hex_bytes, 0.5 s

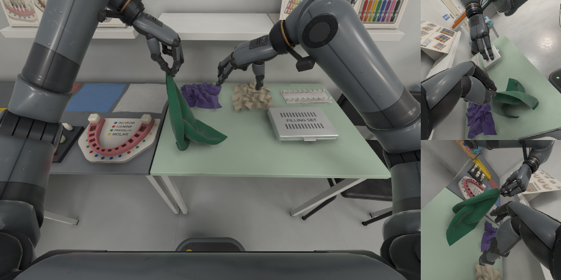R 85 254 407, -5 97 25, -97 -11 23, 95, tips 10 -9 122, 29 106 123, 6 98 125, -13 40 66. L -118 231 438, 0 100 -1, -99 -1 -11, 0, tips 16 -43 122, 24 -54 124, 6 -51 123, -14 -43 57. Base. Head 0 52. Camera 1301, 0 79 61, 100 0 0

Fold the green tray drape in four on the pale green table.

7E380C7A280080080000181C80380C8008008008008527FE8008008007FE80079D800800800FFF800800800800800800800800800800800800800800800800800
